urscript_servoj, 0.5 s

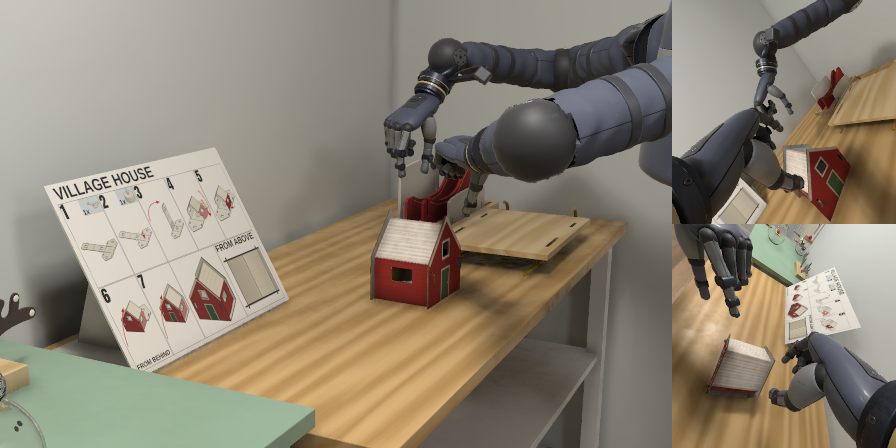R joints 58 70 -57 115 86 -60 -7, 489 -253 222, 0 0 -100, 67 74 0, 29, tips 15 17 124, 15 77 126, 6 44 74, -10 40 66, -22 39 60. L joints 76 33 -100 122 6 -25 70, 412 -110 214, 21 -53 -82, -30 77 -57, 54, tips 15 0 125, 15 -94 126, 6 -44 74, -10 -40 66, -21 -39 60. Torso joints 679. Base. Camera 481 1485 520, 8 -97 -23, -100 -9 0
servoj([1.0130, 1.2212, -0.9866, 2.0063, 1.5061, -1.0527, -0.1295]) # right
rq_move(179) # right
set_thumb([0.015, 0.017, 0.124]) # right
set_index([0.015, 0.077, 0.126]) # right
set_middle([0.006, 0.044, 0.074]) # right
set_ring([-0.010, 0.040, 0.066]) # right
set_little([-0.022, 0.039, 0.060]) # right
servoj([1.3235, 0.5673, -1.7495, 2.1370, 0.0997, -0.4346, 1.2201]) # left
rq_move(111) # left
set_thumb([0.015, 0.000, 0.125]) # left
set_index([0.015, -0.094, 0.126]) # left
set_middle([0.006, -0.044, 0.074]) # left
set_ring([-0.010, -0.040, 0.066]) # left
set_little([-0.021, -0.039, 0.060]) # left
set_torso([0.679])
set_base([0.000, 0.000, 0.0000])

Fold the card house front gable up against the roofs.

halt
